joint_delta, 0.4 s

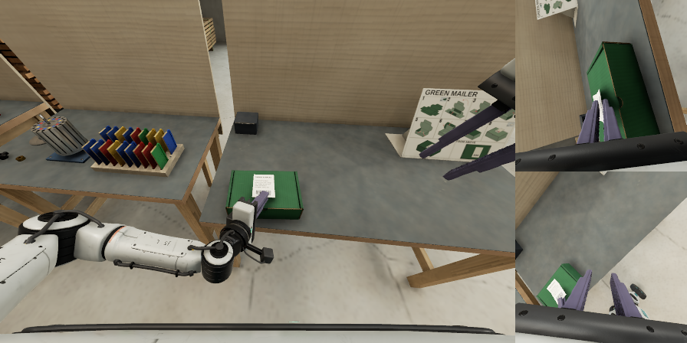R joints 108 78 -71 127 -77 106 111, 365 -329 1137, 29 0 -96, -83 -51 -25, 39. L joints 51 29 -102 119 -23 -71 5, 458 -20 879, 84 -38 -39, -39 8 -92, 8. Torso joints 388. Base. Head 0 48. Camera 149 0 1355, 66 0 -75, 0 -100 0

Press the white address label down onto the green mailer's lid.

L553507574560747475440501 B500500500 E499500
